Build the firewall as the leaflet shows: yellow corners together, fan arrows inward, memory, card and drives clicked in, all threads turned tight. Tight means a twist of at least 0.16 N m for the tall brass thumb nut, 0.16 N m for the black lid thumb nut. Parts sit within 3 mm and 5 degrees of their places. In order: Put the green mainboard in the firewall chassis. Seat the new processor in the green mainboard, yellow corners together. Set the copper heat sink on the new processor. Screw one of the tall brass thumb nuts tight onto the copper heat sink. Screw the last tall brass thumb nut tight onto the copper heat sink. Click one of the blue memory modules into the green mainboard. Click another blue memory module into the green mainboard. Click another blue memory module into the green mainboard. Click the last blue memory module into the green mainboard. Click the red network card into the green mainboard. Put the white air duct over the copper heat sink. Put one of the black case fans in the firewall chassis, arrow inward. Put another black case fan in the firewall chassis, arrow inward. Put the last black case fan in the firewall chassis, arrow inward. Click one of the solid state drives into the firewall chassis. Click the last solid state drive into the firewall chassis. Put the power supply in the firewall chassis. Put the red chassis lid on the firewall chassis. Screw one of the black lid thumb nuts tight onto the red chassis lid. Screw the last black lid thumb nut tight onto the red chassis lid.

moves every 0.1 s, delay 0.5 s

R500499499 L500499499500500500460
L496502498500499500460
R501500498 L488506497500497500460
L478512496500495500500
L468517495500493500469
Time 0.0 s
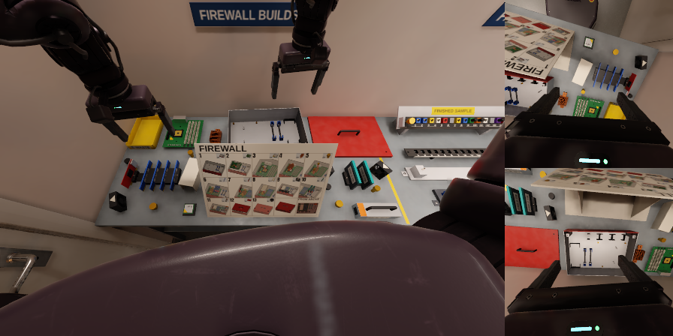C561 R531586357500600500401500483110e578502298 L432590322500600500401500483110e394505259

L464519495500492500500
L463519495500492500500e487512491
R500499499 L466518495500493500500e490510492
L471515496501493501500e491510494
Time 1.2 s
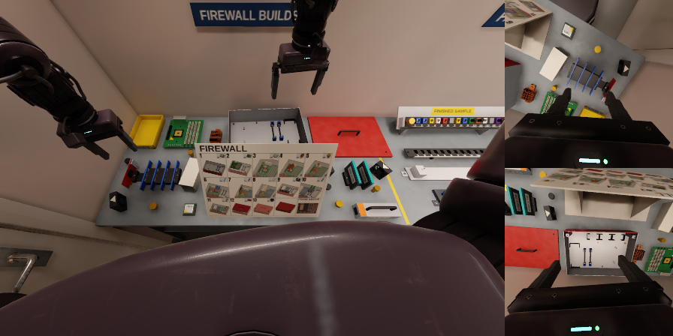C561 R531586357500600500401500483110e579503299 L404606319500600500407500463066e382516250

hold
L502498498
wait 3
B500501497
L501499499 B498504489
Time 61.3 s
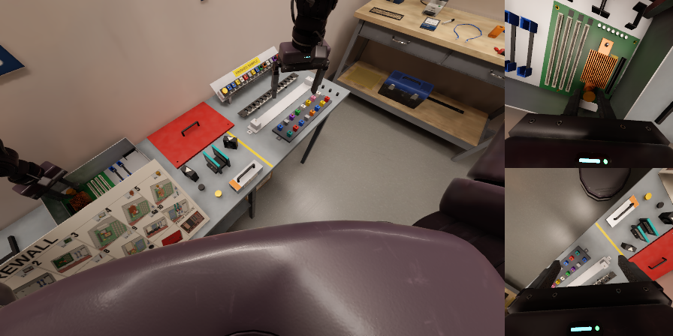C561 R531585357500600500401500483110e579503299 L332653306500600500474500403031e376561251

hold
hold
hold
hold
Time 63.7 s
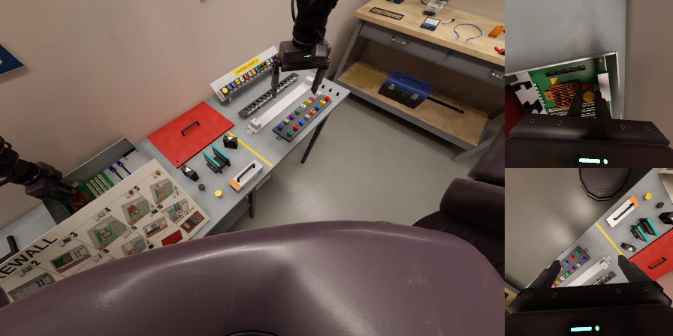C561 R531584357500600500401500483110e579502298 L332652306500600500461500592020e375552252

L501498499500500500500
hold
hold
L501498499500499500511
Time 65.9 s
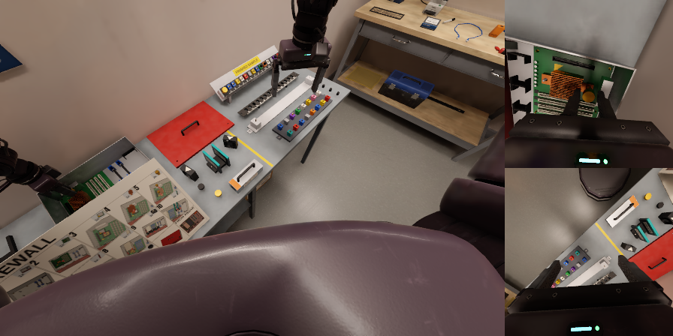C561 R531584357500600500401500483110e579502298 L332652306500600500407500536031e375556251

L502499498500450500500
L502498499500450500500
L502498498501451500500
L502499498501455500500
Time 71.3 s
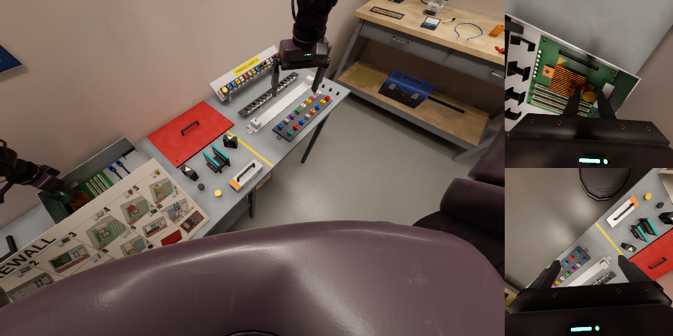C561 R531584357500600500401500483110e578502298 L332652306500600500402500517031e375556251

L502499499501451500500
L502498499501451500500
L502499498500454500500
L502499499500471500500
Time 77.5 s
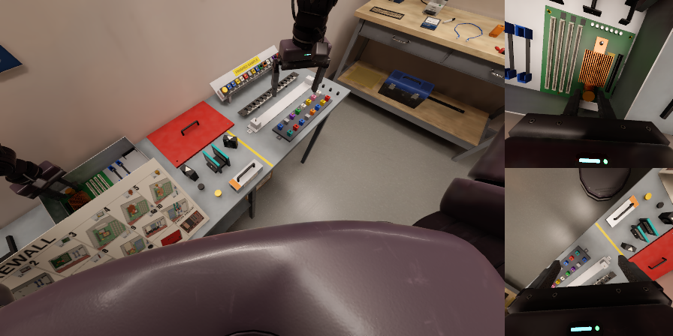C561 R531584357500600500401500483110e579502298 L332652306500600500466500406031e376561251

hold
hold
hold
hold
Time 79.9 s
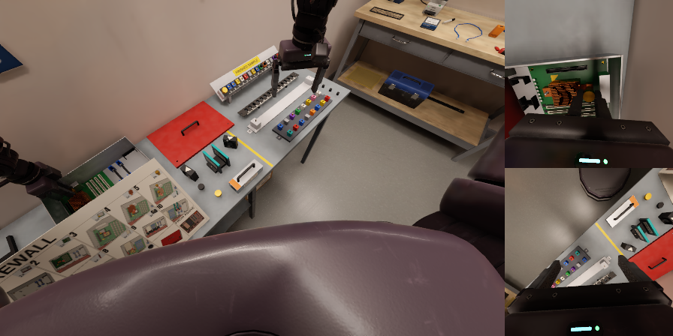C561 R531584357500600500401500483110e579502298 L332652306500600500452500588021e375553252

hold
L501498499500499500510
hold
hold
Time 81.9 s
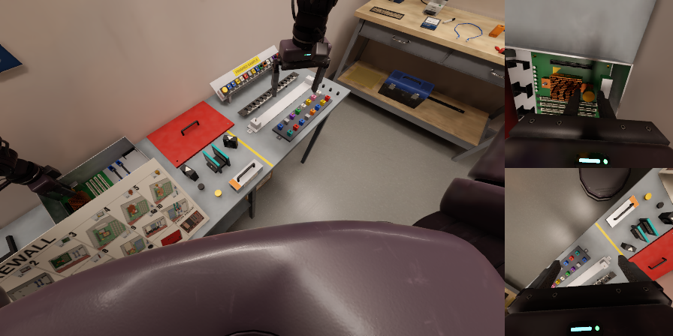C561 R531584357500600500401500483110e579502298 L332652306500600500410500544031e375555251

L502499498500450500500
L502499499500450500500
L502499499500451500500e503502505
L502498499501455500500
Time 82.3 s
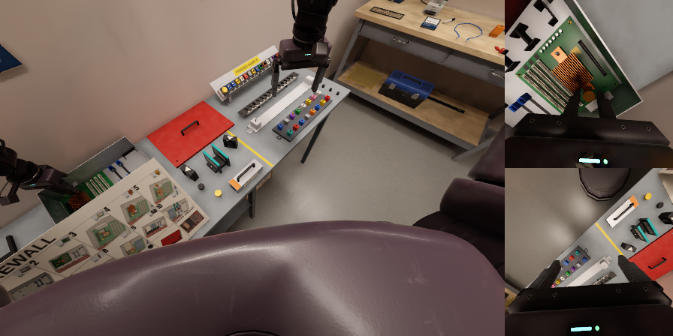C561 R531584357500600500401500483110e579502298 L332652306500600500404500471031e376558251

L501497498501472501500
L502499497500490500500
L502499499
L502499499500500500479
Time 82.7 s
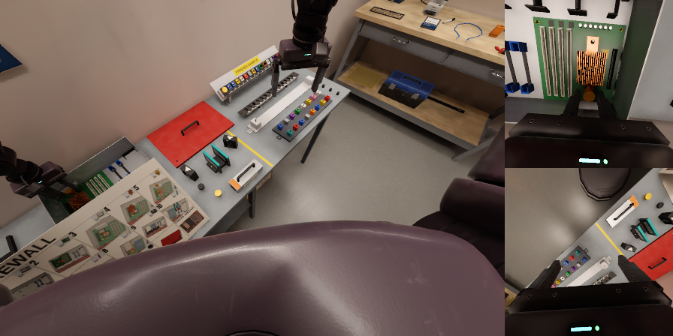C561 R531584357500600500401500483110e578502298 L332652306500600500450500413031e376559251

hold
L502498499
hold
hold
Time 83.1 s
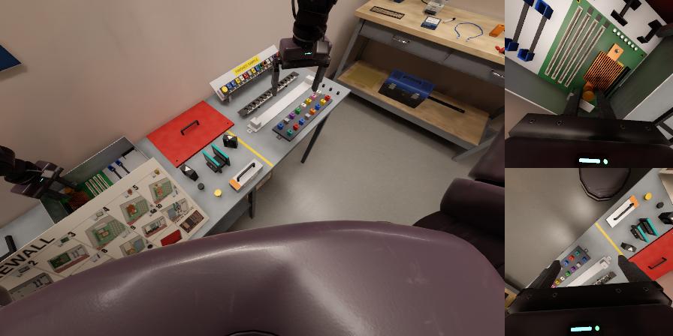C561 R531583357500600500401500483110e578502298 L332651306500600500482500402031e376559251

hold
L502499499500504500500
L502499499500521500500
L502499499500539500500
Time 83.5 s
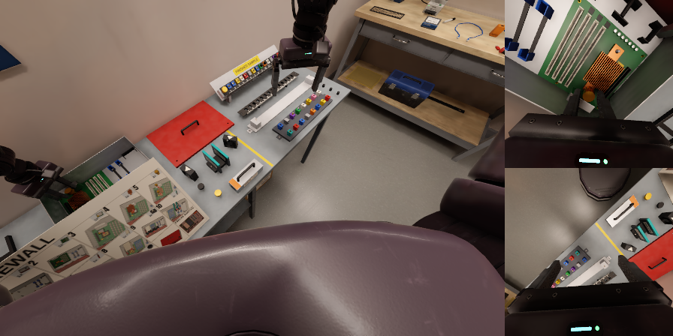C561 R531583357500600500401500483110e578502298 L332651306500600500482500402023e376559250

L502499499500548500500
L502499499500549500500
L502499498500549500500
L502499498500549500500
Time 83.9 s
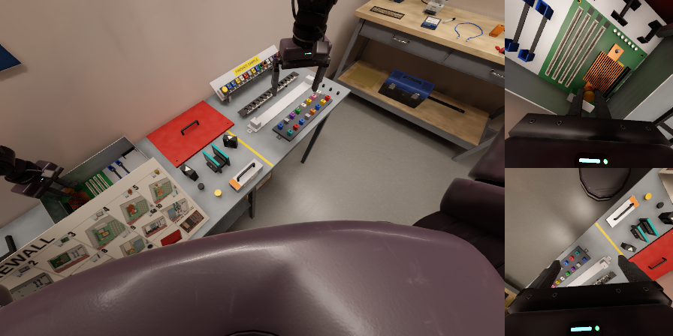C561 R531583357500600500401500483110e578502298 L332651306500600500476500403020e376559251

L502499498500550500500
L502499498500550501500e501494505
L502499499500549501500
L502499499500549500500
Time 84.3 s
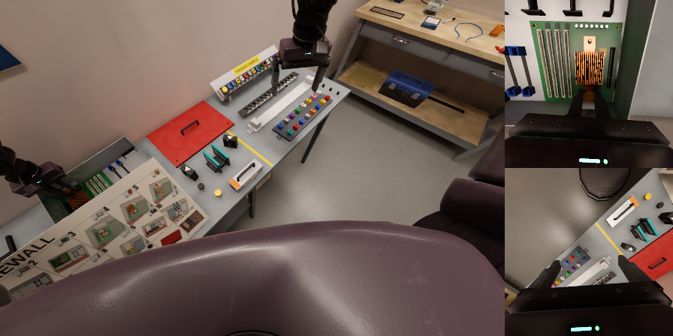C561 R531583357500600500401500483110e578502298 L332651306500600500418500442020e375558251

L502499499500549501500
L502499498500549501500
L502499498500550501500
L502499498500550501500
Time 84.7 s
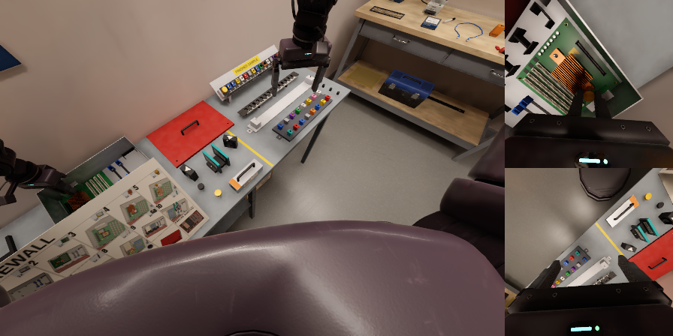C561 R531584357500600500401500483110e579502298 L332653306500600500401500514020e375556251

L502498498500549501500e501493506
L501498499500545501500
L501498499500528500500
L501498499500510500500
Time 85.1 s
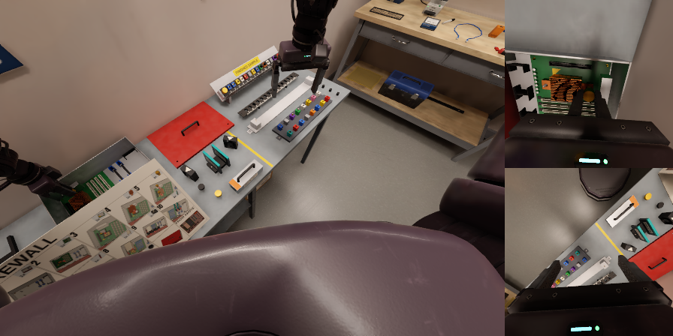C561 R531585357500600500401500483110e579502298 L332653306500600500437500577020e375554251

hold
hold
L501498499500500501511
hold
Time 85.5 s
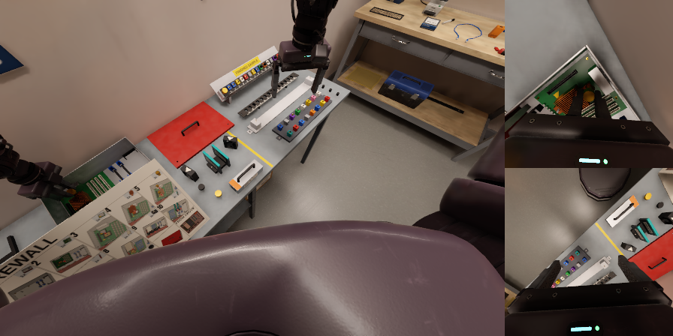C561 R531585357500600500401500483110e579502299 L332653306500600500500500600020e376552252

hold
hold
hold
hold
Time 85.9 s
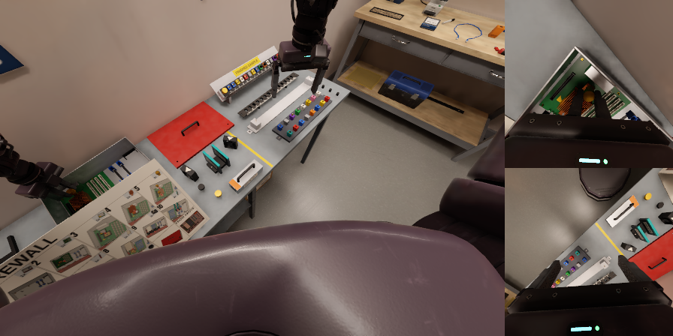C561 R531585357500600500401500483110e579502299 L332653306500600500504500600020e375552252

L502499498500496500500
L502499498500479500500
L502499498500461500500
L502499498500452500500
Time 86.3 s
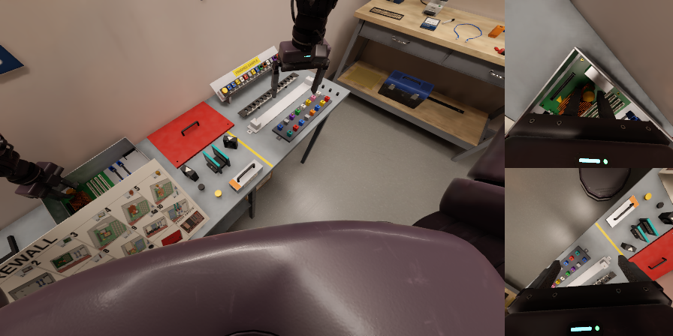C561 R531585357500600500401500483110e579502299 L332653306499600500504500600031e375552252

L502499499501451500500
L502499499501451500500
L501498498500451500500
L501498498500451500500
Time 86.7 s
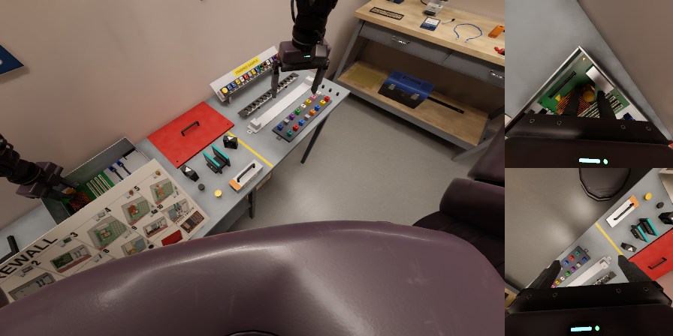C561 R531585357500600500401500483110e579502299 L332653306499600500482500598031e375553252

L503499499500451500500e502504505
L502499499500450500500
L502498499501450500500
L502499498500451500500
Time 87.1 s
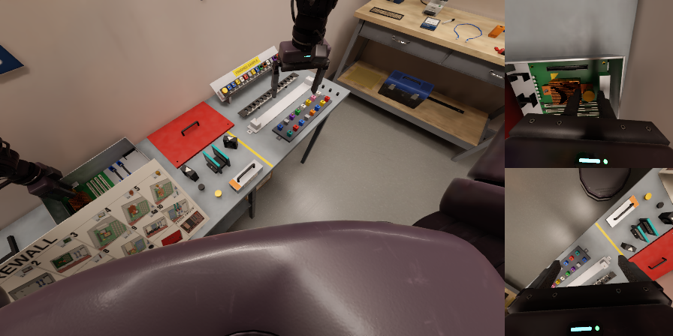C561 R531585357500600500401500483110e579502299 L332653306500600500420499560031e375556251

L502499498500451500500
L502499499500451500500
L501498498500451500500
L502499499501451500500
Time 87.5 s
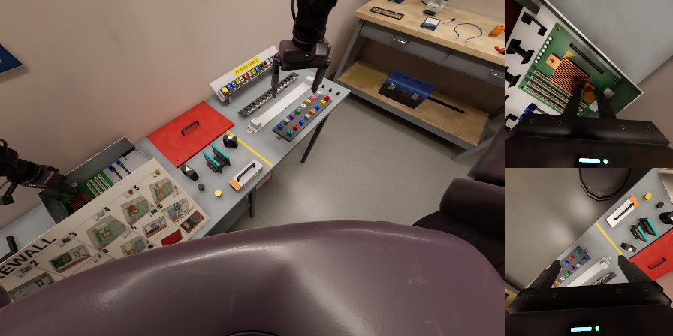C561 R531584357500600500401500483110e579502298 L332652306500600500401500489031e375557251

L502499498501454500500
L502498498500471500500
hold
hold
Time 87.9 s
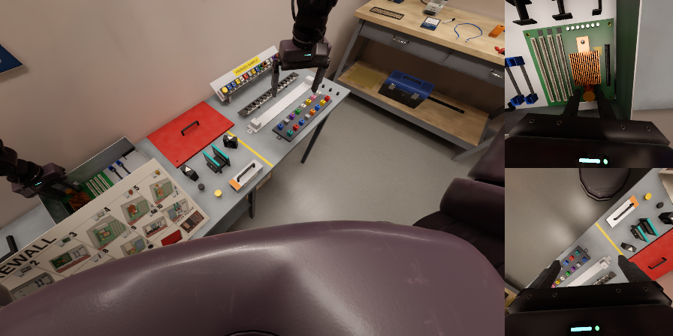C561 R531584357500600500401500483110e579502298 L332652306500600500434500425031e376560251

L502499499500500500479
hold
hold
hold
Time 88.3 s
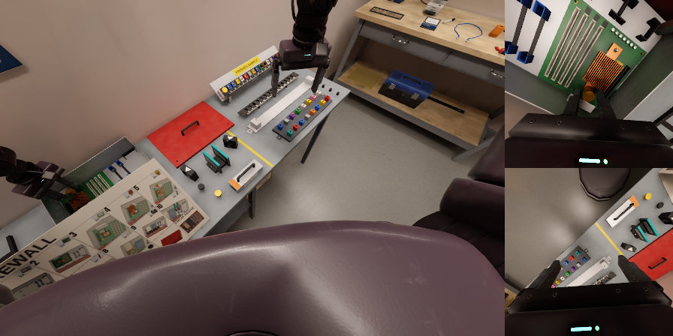C561 R531584357500600500401500483110e579502298 L332652306500600500482500402031e376561251

hold
hold
L502498499501504500500
L502498499500521500500e501496504
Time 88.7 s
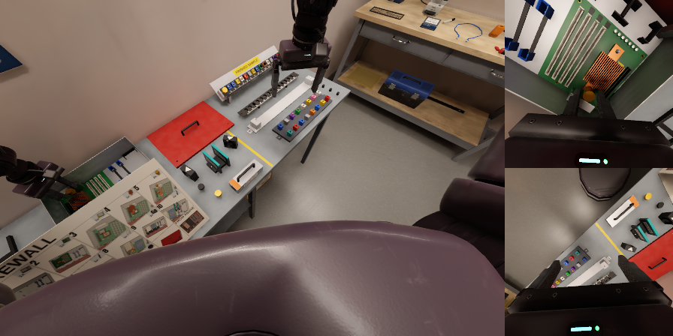C561 R531584357500600500401500483110e579502298 L332652306500600500483500402021e376561251

L502498499500539500500
L502498499500548500500
L502498499500550500500
L502498499500549500500
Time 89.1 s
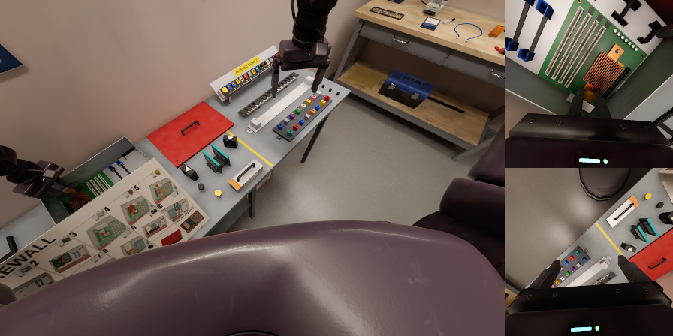C561 R531584357500600500401500483110e579502298 L332652306500600500480500402020e376561251

L502498498500549500500
L502498498500549500500
L502498498500549500500e502494506
L502498498500550500500
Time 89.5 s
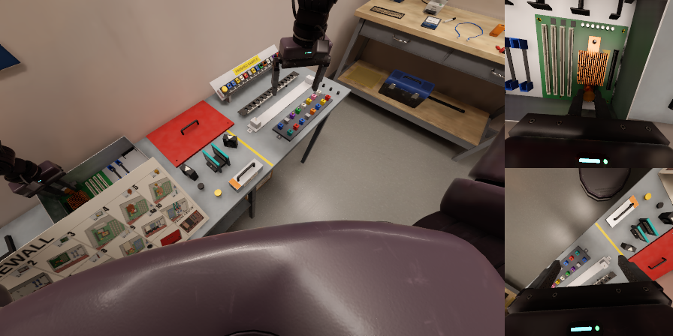C561 R531583357500600500401500483110e578502298 L332651306500600500424500435020e376558251

L502498499500550500500
L502498499500549500500
L502498499500549500500
L502498499500549500500
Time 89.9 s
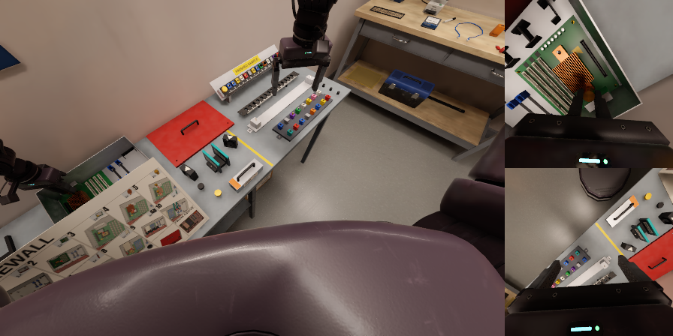C561 R531583357500600500401500483110e578502298 L332651306500600500400500494020e375557251

L501498499500549500500
L501498499500550500500
L501498499500546501500e501492507
L501498499500528501500
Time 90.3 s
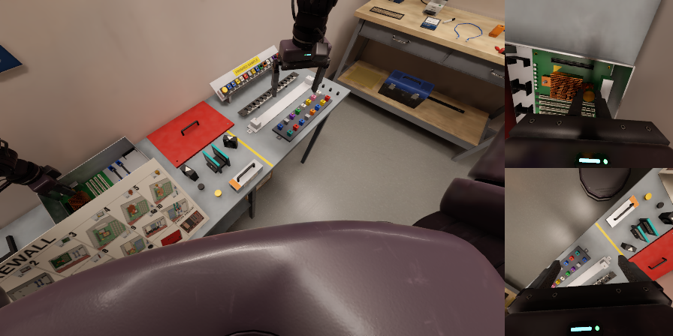C561 R531584357500600500401500483110e579502298 L332652306500600500430500571020e375554251

L501498499500510501500
hold
hold
L501498499500500500511
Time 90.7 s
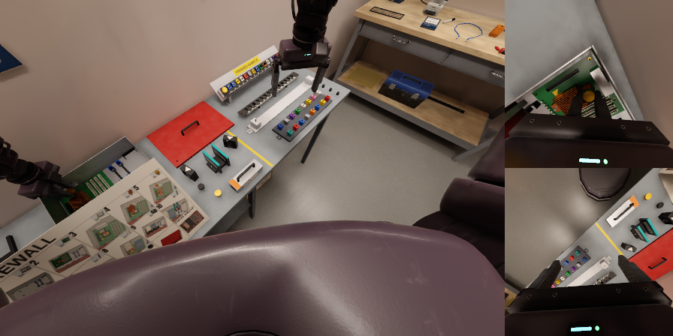C561 R531584357500600500401500483110e578502298 L332652306500600500495500600020e375552252

hold
hold
hold
hold
hold
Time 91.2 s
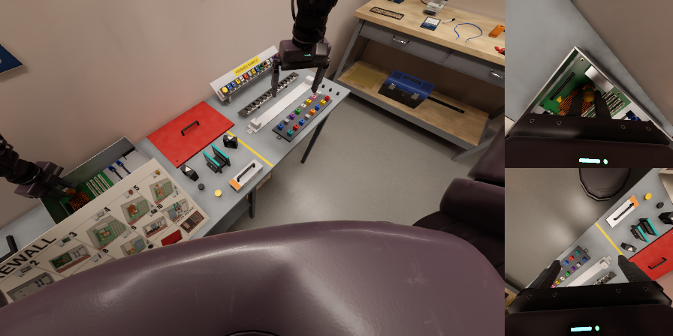C561 R531584357500600500401500483110e579502298 L332652306500600500504500600020e375551252

L502499498500496501500
L502499498500479501500
L502498498500461500500
L502498498500452500500
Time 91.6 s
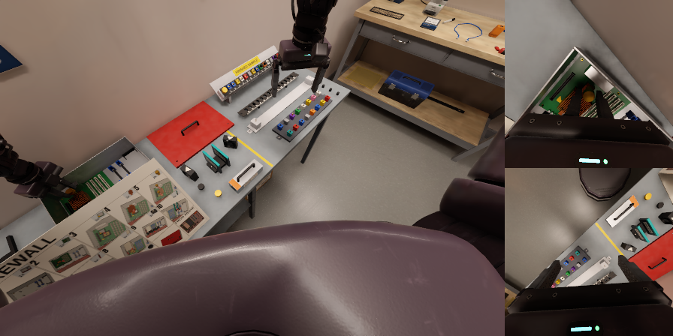C561 R531584357500600500401500483110e579502298 L332652306500600500504500600031e375551252

L502499498500450500500
L501499498500451500500
L501499499500451500500
L502499499501451500500
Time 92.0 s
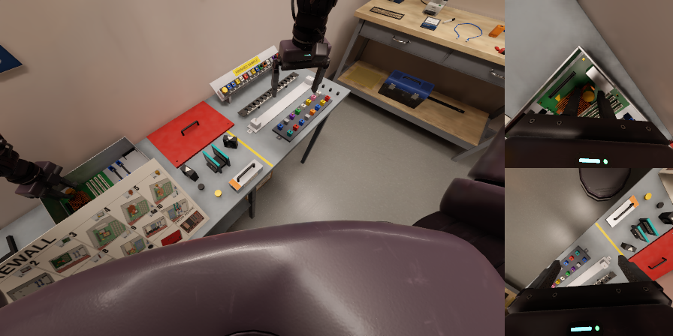C561 R531584357500600500401500483110e579502298 L332652306499600500483500598031e375552252

L502499498501451500500
L502498498500451500500
L502498499500451500500
L502499499500451500500
